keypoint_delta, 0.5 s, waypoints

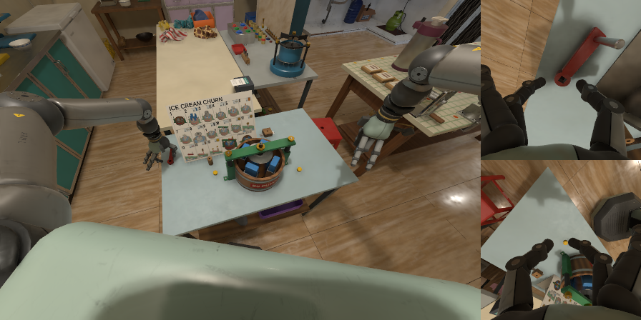R 455 486 391, 1 100 0, -33 0 -94, 23, tips 0 -21 145, 23 102 129, 0 20 147, -23 101 131. L -385 692 482, -3 100 -2, 81 4 59, 49, tips 0 34 145, 23 -102 129, 0 -33 147, -23 -102 130. Base. Camera 735, 0 83 56, 100 0 0

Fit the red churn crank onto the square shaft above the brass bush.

R500500500502500504498500496t500500500i500500500m500500500r500502498 L505524497485500486516501509t500493499i500500501m500509499r500500500 B500500500
